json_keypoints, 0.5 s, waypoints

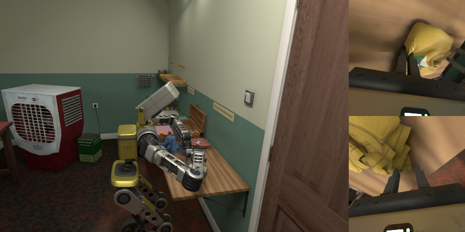R 337 -194 776, 0 0 -100, 84 -54 0, 35. L 342 13 779, 1 -42 -91, 1 -91 42, 5. Base. Camera -30 -1246 1570, 19 93 -31, 98 -19 3
{"right": {"points": [337.0, -193.6, 895.6, 313.3, -178.8, 775.7, 359.9, -208.6, 775.5]}, "left": {"points": [340.8, 63.8, 887.6, 341.9, 1.8, 784.1, 341.6, 24.1, 773.7]}, "base": [0.0, 0.0, 0.000]}

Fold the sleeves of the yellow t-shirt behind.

{"right": {"points": [337.6, -194.3, 887.0, 316.3, -180.6, 767.1, 358.4, -208.2, 767.0]}, "left": {"points": [340.6, 63.4, 888.1, 341.7, 3.8, 783.5, 341.5, 21.9, 775.1]}, "base": [-0.1, 0.0, 0.000]}
